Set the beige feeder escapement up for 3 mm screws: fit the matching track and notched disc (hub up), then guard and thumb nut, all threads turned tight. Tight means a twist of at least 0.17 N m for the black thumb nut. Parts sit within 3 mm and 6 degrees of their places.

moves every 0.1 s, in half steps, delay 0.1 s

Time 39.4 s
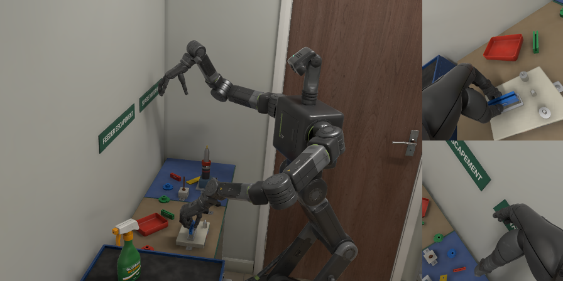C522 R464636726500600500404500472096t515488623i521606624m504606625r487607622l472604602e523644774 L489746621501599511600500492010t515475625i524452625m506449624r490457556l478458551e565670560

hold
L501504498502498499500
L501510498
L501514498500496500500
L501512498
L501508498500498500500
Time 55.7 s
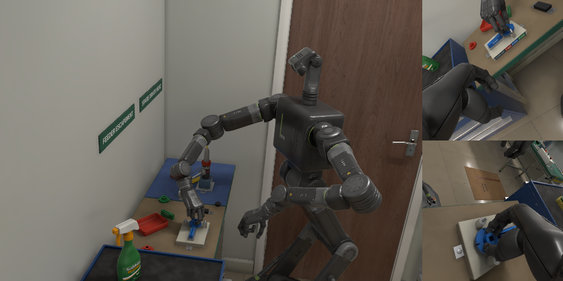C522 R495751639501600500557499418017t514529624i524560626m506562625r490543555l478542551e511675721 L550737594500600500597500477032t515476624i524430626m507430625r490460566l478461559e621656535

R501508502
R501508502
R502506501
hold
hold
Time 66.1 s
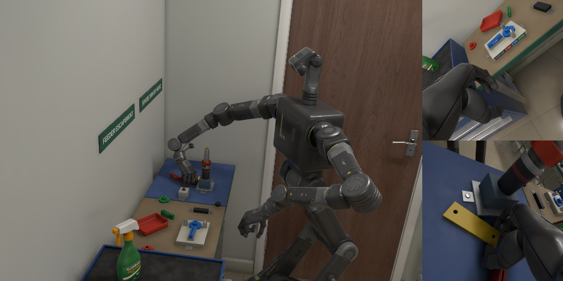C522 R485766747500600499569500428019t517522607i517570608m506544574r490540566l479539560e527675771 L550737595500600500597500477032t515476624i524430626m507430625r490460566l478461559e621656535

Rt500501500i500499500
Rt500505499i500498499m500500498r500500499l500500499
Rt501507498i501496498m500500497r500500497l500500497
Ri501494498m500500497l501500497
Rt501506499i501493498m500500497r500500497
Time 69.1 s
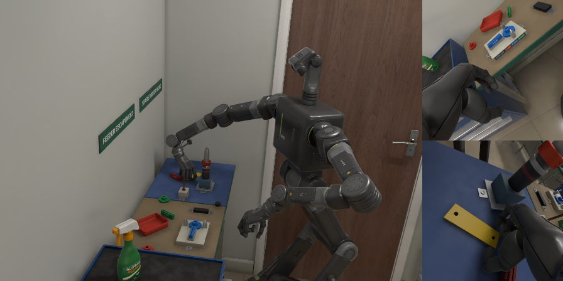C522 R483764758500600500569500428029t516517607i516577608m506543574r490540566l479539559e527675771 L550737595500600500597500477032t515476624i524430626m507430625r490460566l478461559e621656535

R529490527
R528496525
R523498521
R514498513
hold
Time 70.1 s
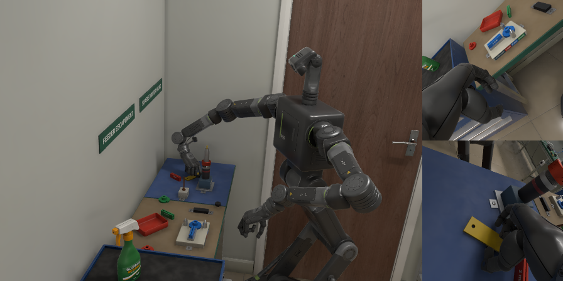C522 R489764764500600500569500428029t516517607i516577608m506543574r490540566l479539560e531673777 L550737595500600500597500477032t515476624i524430626m507430625r490460566l478461559e621656535

R499512502
R500508500
hold
Rt501503500i500497500
Rt501506499i500495500 L500500500
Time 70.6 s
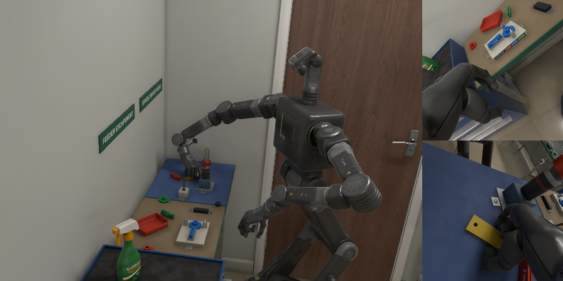C522 R489766765500600500568500427028t516517607i516577607m506543574r490540566l479539560e531674776 L550737595500600500597500477032t515476624i524430626m507430625r490460566l478461559e621656535

hold
Rt500503500i500495501
Ri501495501
Rt500501500
Rt500496500i501495500
Ri500495500
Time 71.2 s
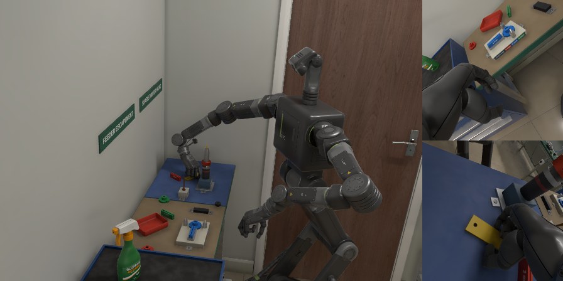C522 R489766764500600499569499427020t517523606i517571608m506543574r490540566l479539560e531674776 L550737595500600500597500477032t515476624i524430626m507430625r490460566l478461559e621656535

Ri500495500
Ri500495500
Ri501495500
Ri500498500
Rt500502500r500500499
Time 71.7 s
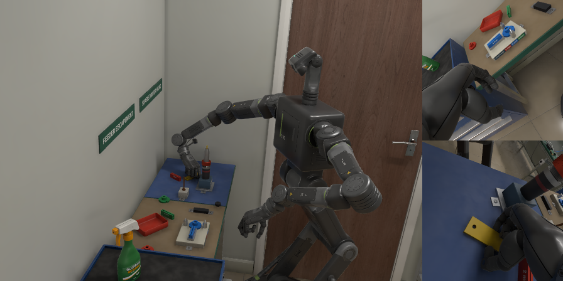C522 R489766764500600499569500427021t517519606i518565607m506543574r490540566l479539560e531674776 L550737595500600500597500477032t515476624i524430626m507430625r490460566l478461559e621656535

Rt500505499i500497499m500500497r500500497l500500498
Rt500507499i501495498l501500497
Rt500505499m500500497r500500497
Rm500500497r500500497l501501497
Rm500500497r500500497
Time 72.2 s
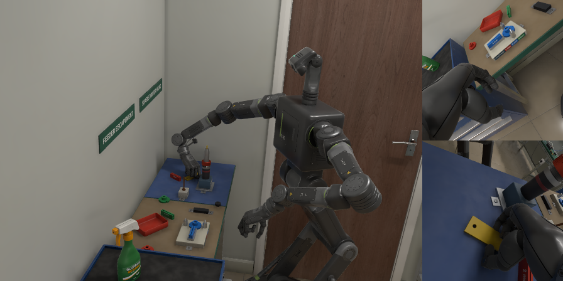C522 R489766765500600500568500427018t517522607i517567608m506544570r490540563l479539557e531674776 L550737595500600500597500477032t515476624i524430626m507430625r490460566l478461559e621656535

Rm500500497r500500497l500500498
Rm500500497r500500497l500500498
R502498499
R499490498m500500497r500501498l500501498
R497474497
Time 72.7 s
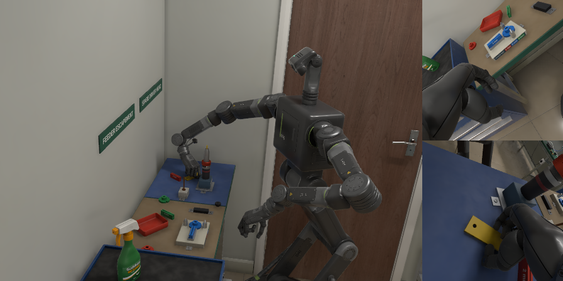C522 R489766765500600500569500427018t517522607i517567608m506544566r491540559l479540553e531674776 L550737595500600500597500477032t515476624i524430626m507430625r490460566l478461559e621656535

R496454495
R492438481500504500500t499502498m500501498r499501499l500501499
R484424459500510500500e504456522
R474414441500514500500
R472410431500516500500i501493497r500501499
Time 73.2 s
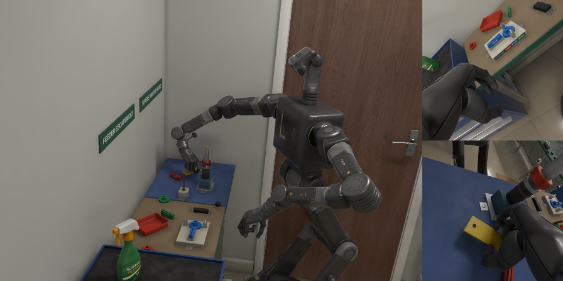C522 R486752759500600500565500424019t517522607i517567608m506545563r490541557l478541552e532664782 L550737595500600500597500477032t515476624i524430626m507430625r490460566l478461559e621656535

R473414429499516498500
R472412425499516498500
R473418420500516500500
R477424413500516500500e485474490
R481436408500518500500e482476487
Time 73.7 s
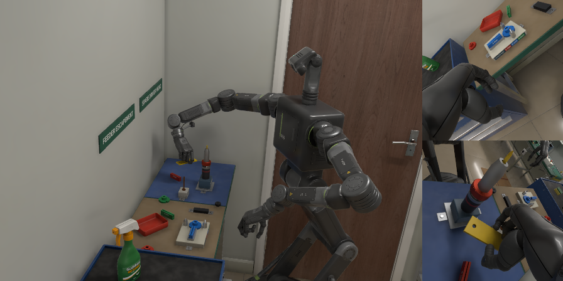C522 R479730740500600500554500416019t517522607i517567608m506545563r490542556l478542551e530658781 L550737595500600500597500477032t515476624i524430626m507430625r490460566l478461559e621656535

R485446398500520500500
R490458393500522500500
R495468389500524500500
R498478386500524500500
R501486383498524501500e471496465
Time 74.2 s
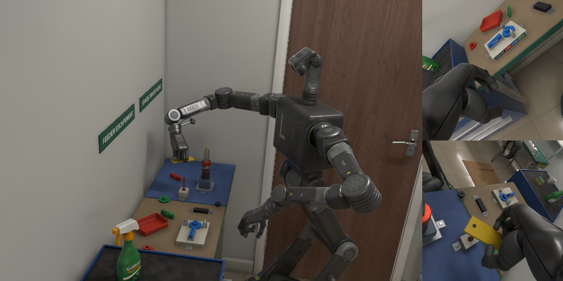C522 R476719713500600501537501407019t517522607i517567608m506545563r490542556l478542551e524655775 L550737595500600500597500477032t515476624i524430626m507430625r490460566l478461559e621656535

R504494386498524501500e473494464
R508500383498524501500e471500458
R511506386500524500500e470504453
R515512387500526500500e468502447
R518518391498524501500e472504448
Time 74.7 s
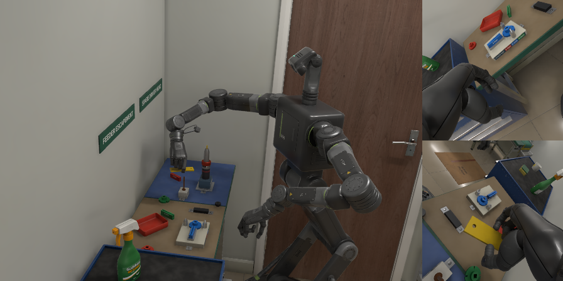C522 R477719684501600501517501401019t517522607i517567608m506545563r490542556l478542551e516655764 L550737595500600500597500477032t515476624i524430626m507430625r490460566l478461559e621656535

R525526391498522501500e473504443
R529536398498520501500e473508437
R534546403499520502500e474508433
R540556407499520502500
R544560414498520501500
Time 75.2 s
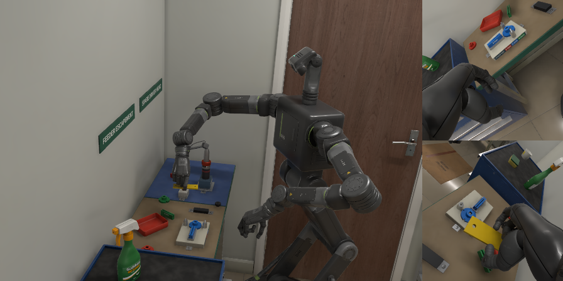C522 R484729657500600500498500400019t517522607i517567608m506545563r490542556l478542551e510657747 L550737594500600500597500477032t515476624i524430626m507430625r490460566l478461559e621656535

R542564423498520501500
R540566428498520501500
R532564445500514500500
R517552472500508500500e501526460
R506536492
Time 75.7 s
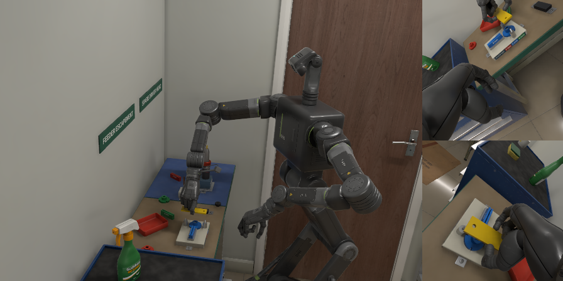C522 R493745638501600500484500401019t517522607i517567608m506545563r490542556l478542551e508664731 L550737594500600500597500477032t515476624i524430626m507430625r490460566l478461559e621656535

R501516502
R501504504
hold
hold
hold
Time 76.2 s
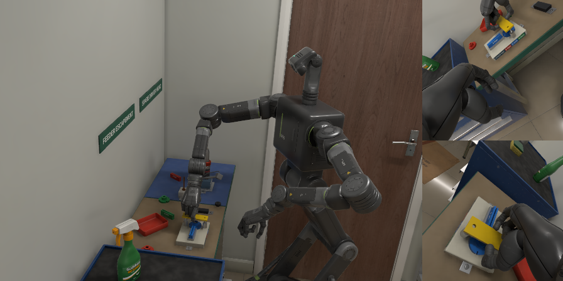C522 R494749638500600500483500402019t517522607i517567608m506545563r490542556l478542551e508665731 L550737594500600500597500477032t515476624i524430626m507430625r490460566l478461559e621656535

hold
hold
R502498506
hold
R501498504
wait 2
R501502504497498497500
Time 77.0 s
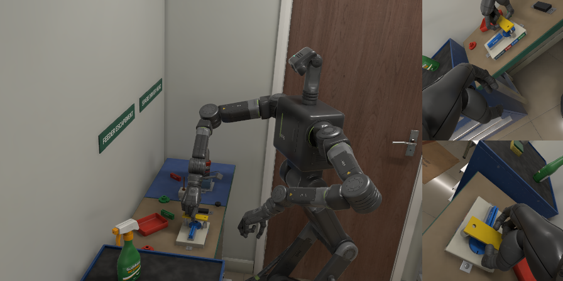C522 R494749638500600500483500402019t517522607i517567608m506545563r490542556l478542551e508665731 L550737594500600500597500477032t515476624i524430626m507430625r490460566l478461559e621656535

R502504508496498495500
R500504508
R501500504499500498500
hold
hold
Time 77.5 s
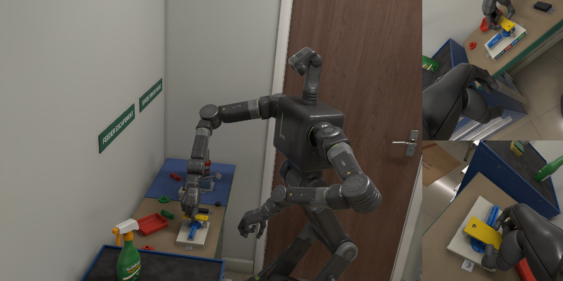C522 R494750639503600498483499401019t517522607i517567608m506545563r490542556l478542551e509666732 L550737594500600500597500477032t515476624i524430626m507430625r490460566l478461559e621656535

hold
R499500498
R498502494
R499502496499498498500
hold
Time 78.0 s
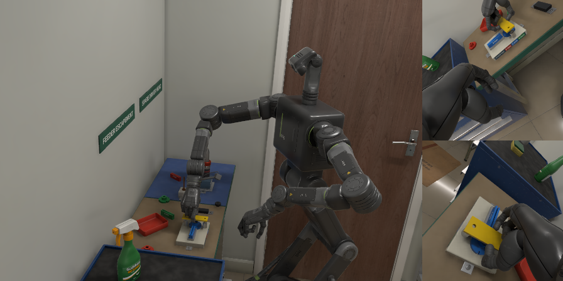C522 R494750638504600498484499401019t517522607i517567608m506545563r490542556l478542551e509667730 L550737594500600500597500477032t515476624i524430626m507430625r490460566l478461559e621656535

R501498502
hold
hold
R501498504
R504498507498502501500
R504500507
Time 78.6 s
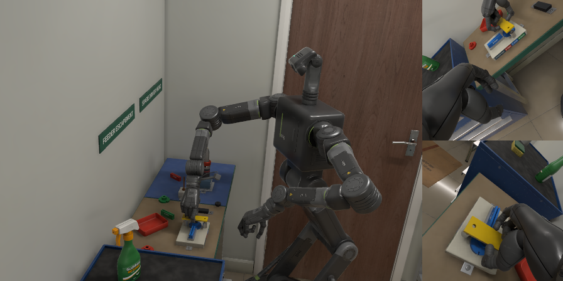C522 R494750638504600498484498401019t517522607i517567608m506545563r490542556l478542551e509667731 L550737594500600500597500477032t515476624i524430626m507430625r490460566l478461559e621656535

R502504506
R501508504
R501510502
R501510502
R501508502
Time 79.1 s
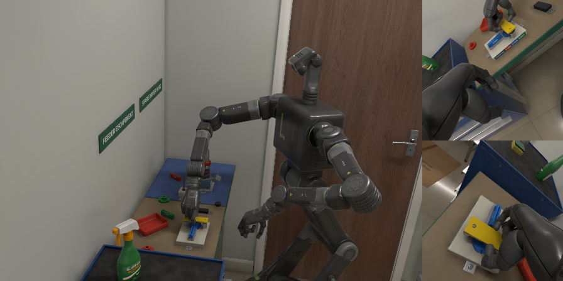C522 R494753638504600497483498401019t517522607i517567608m506545563r490542556l478542551e509668731 L550737594500600500597500477032t515476624i524430626m507430625r490460566l478461559e621656535

R501508502
R501508502
R501508502
hold
hold
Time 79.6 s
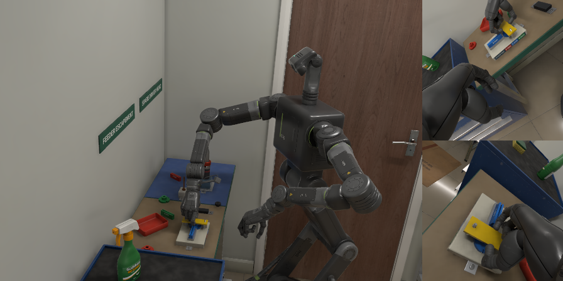C522 R494754638504600497483498401019t517522607i517567608m506545563r490543556l478542551e509670730 L550737594500600500597500477032t515476624i524430626m507430625r490460566l478461559e621656535

R501500502t499502499i501495498r500501500
R501498502t500501500i500498500
Rt500499500i500501500r500499500
R501498502t500498500r500499500
R501496502t500497500i500502500
R501492502t500497500i500503500
R501474502t499495501i499507500m500500502r500500501l500499501
R501456502t499497500i499507500m500499506r500498503l500499504e492468507
R501442502t499500500r500499506l500499503
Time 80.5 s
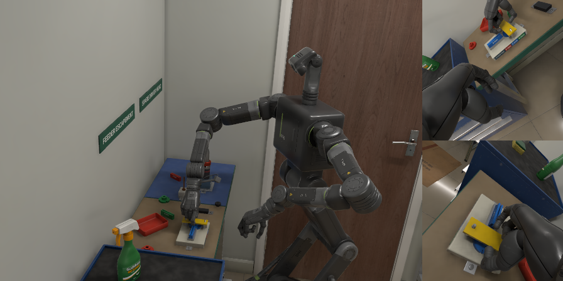C522 R494751638504600497484498401027t516517607i517573608m506544564r490541557l478541552e509667731 L550737594500600500597500477032t515476624i524430626m507430625r490460566l478461559e621656535

R501442504t500501499m500500506r500499504l501499506
R501460502m500500506r500500503
Rr500500502
Rm500500503r500500502
Rr500500502l500500501
